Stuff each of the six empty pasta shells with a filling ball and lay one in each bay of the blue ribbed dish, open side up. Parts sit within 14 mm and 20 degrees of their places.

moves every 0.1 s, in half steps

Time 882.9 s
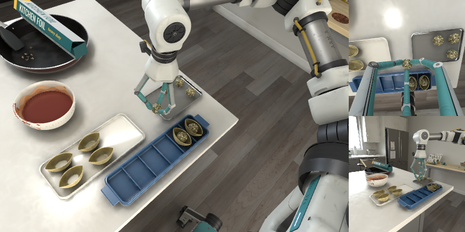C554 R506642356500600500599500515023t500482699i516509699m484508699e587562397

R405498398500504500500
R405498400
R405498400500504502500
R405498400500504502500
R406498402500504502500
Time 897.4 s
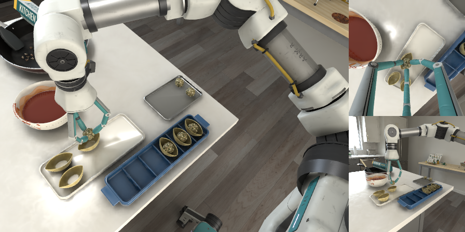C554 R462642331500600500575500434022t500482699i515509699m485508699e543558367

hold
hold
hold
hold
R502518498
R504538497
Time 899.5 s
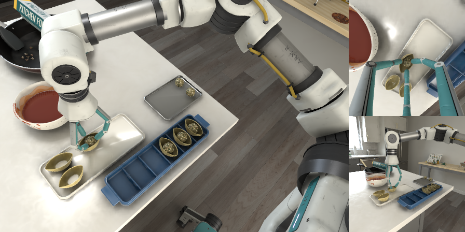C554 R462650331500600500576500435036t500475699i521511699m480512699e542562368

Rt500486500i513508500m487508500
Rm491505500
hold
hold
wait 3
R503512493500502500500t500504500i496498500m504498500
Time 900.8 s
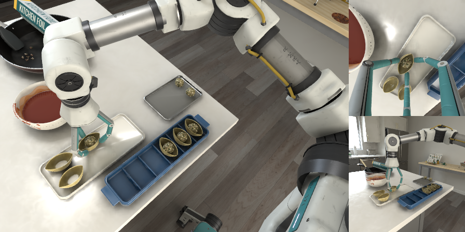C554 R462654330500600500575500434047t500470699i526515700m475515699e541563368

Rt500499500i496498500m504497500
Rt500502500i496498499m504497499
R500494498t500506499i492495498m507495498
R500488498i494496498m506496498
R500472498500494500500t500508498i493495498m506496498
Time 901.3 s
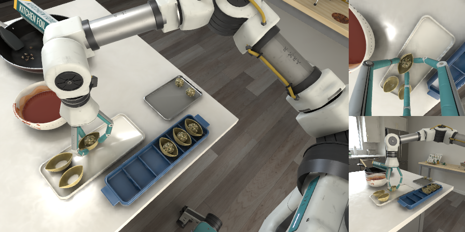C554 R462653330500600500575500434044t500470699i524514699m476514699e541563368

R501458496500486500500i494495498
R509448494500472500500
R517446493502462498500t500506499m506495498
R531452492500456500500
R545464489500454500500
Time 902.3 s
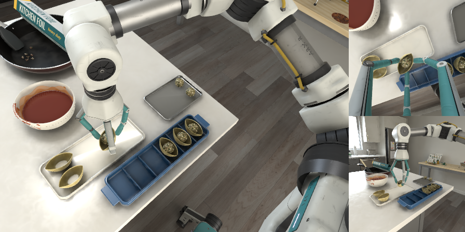C554 R478642327500600500599500485043t500470699i524514699m477514699e551557375

R570498484500452500500
R570498484500452500500
R570498484500452498500
R568498485500452498500
R568498485500452498500
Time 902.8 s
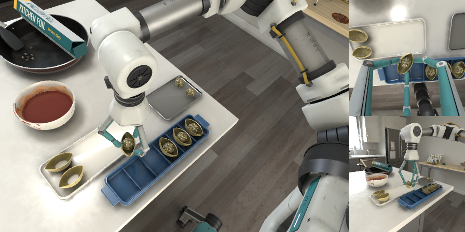C554 R493642324500600500598500519044t500470699i524513700m476514699e559556381

R570500484500454500500
R568502485500454500500
R564506485500452498500
R557508487500452498500
R545510489500456498500
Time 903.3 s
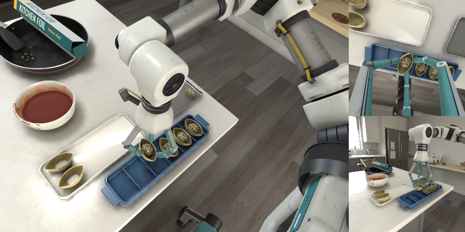C554 R506643322500600500586500550044t500470699i524513700m476514699e565558386

R535510491500464498500
R521506494500476500500
hold
hold
hold
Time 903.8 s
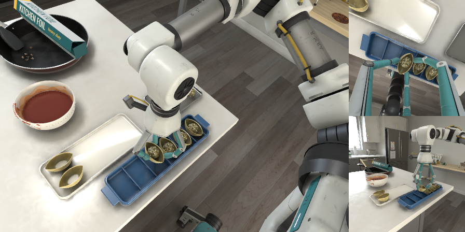C554 R509644321500600500579500562044t500470699i524513700m476514699e567559387

hold
R503518495502490500500e498506502
R505536495502482500500e495518505
R506546497502482500500i495494498m504495499e493524505
R502542498500488500500e498522509
R500530498
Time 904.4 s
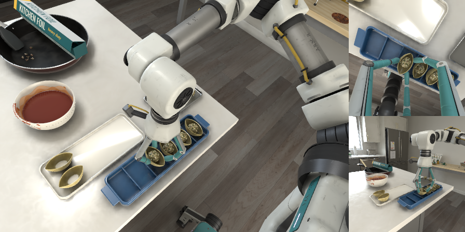C554 R510651321500600500573500568044t500470699i524513699m476513699e566562388

R501520496
R501510496
hold
R500500498
hold
hold
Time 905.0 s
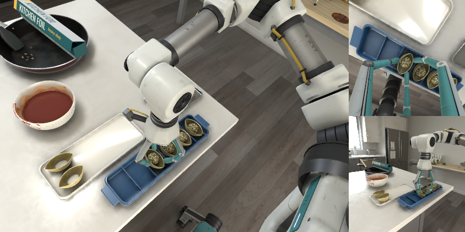C554 R510653321500600500573500569044t500470699i524513699m476513699e565563388

Rt500503499i498497499m502497499
Rt500499500i500500501m500500501
Ri501500500m499501500
R502496498t500499500i501501500m498501500
R502490498t500498500i502501499
R502482498t500497500i503501500m497501500
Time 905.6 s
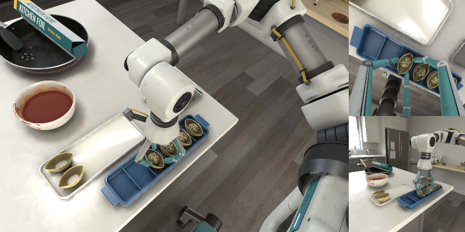C554 R510653321500600500573500569048t500468699i526514699m474514700e565563388

R499466496500502500500i504502500m496502500
R500456498t500499500i503502500m497502500
R506460511500504500500
R514470528500504500500m499501500
R525482556500506500500
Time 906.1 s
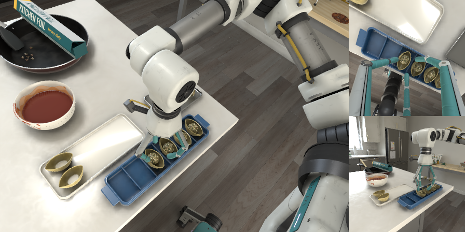C554 R511646323500600500574500568055t500466699i530517699m471517700e569560389

R536490581
R546494601500506500500e607516546
R553496614e619518544
R554496622502506500500
R557498625502506500500
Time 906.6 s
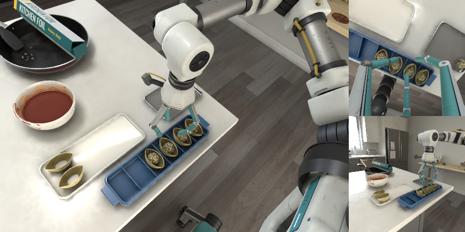C554 R519645344499600500576501565056t500466699i530517699m470517700e589563398

R557498627
R557498625502506498500
R557500625
R555502624502506500500e605532506
R551508616500506500500e596530502
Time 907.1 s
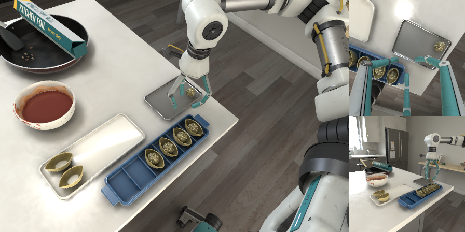C554 R531645370500600500579500562056t500466699i530517699m470517700e613571402

R547512605502506500500
R538514580
R528514558502504500500
R517510533
R507504515
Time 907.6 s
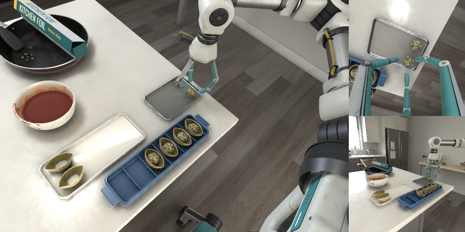C554 R538648387500600500581500559056t500466699i530517699m470517700e626575402

hold
hold
hold
R499512496t500502500i498499500m503499500
R499526496t500508500i493496500m508496500
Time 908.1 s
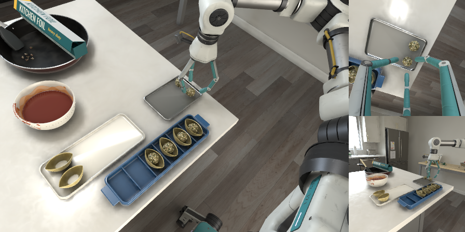C554 R538650388500600500581500559053t500467699i529516699m472516700e626576402

R499532496t500512500i490495500m511494500
R500528498t500511500i490495500m511494500
Rt500511500i490494500m510494500
R501506496t500503499i496498499m504497499
Rt500505498i493496497m507496497
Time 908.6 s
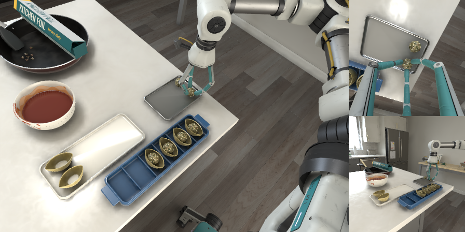C554 R538654388500600500581500559026t500481699i518510699m484509700e626577402

Ri493496497m507496497
Rt500506499i492496498m508496498
hold
R500494498
R500488498t500504499i492496498
R500474498
R499456494500502500500
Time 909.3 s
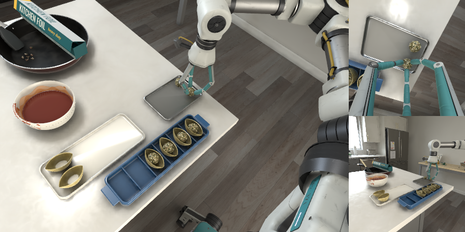C554 R538653388500600500581500559023t500483699i516509699m485508699e626577402

R489446486500504500500e493478497
R476442472500506500500
R456452453500506500500
R436462435500508498500
R421478418e406466498
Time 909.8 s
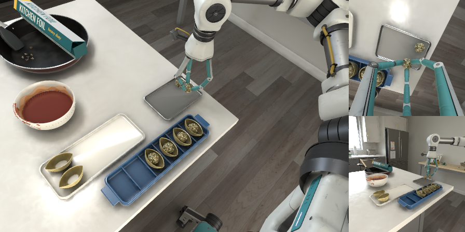C554 R532643382500600500583500556022t500483699i516509699m485508699e618572402

R408488406500506500500
R403494401500506500500t500502500i495498499m505498499
R403496397500508502500
R403498397500508502500e381476474
R403498397500508502500
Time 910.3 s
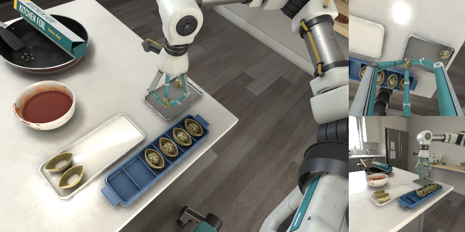C554 R513642363501600500586499552023t500482699i516509699m485508699e593565399

R401498397500506502500
R401498397500506500500
R401498397498506500500
R403498397498508500500e387492441
R403498399500508502500
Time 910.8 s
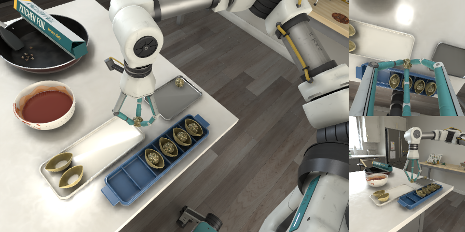C554 R495642344501600500588499548023t500482699i516509699m485508699e567562389

R403498399500508502500
R403498399500506502500
R403500399500506502500
R403498397500506502500
R403498399500508502500
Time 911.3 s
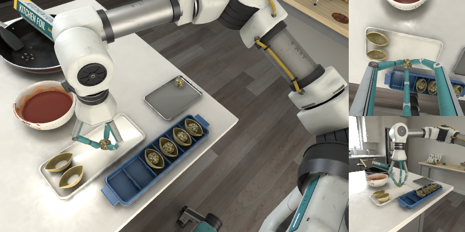C554 R472642322501600500590499543023t500482699i516509699m485508699e545562372

R410498405
R420500416500506502500
R438500433500506502500
R454500450500506502500
R474500470
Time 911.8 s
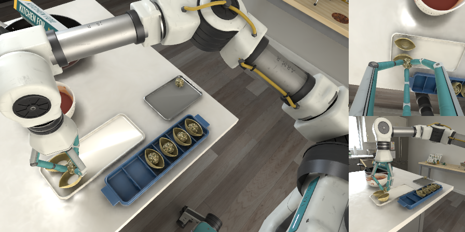C554 R457642306501600500592499539023t500482699i516509699m485508699e531565355

hold
R497498494
hold
hold
R501520496e498504498
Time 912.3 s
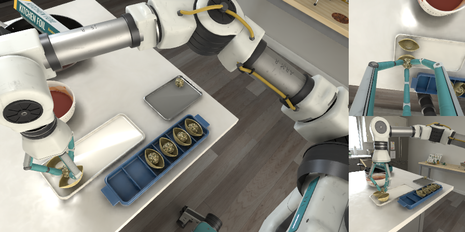C554 R455642305500600500592500538023t500482699i516509699m485508699e530565353

R503540495500502500500e497518505
R503546495e495524507
R501538496e495522505
R500520498e496514503
Re498506500
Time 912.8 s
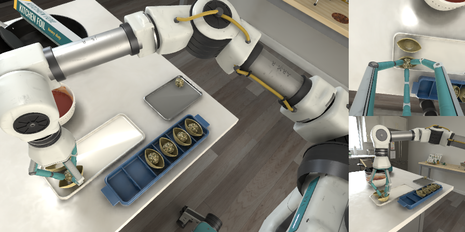C554 R455650304500600500593500537023t500482699i516509699m485508699e529568353

hold
hold
hold
Ri496498499m504499499
Rt500501500i499499500m501500500
Rt500499500i501500500m499500500
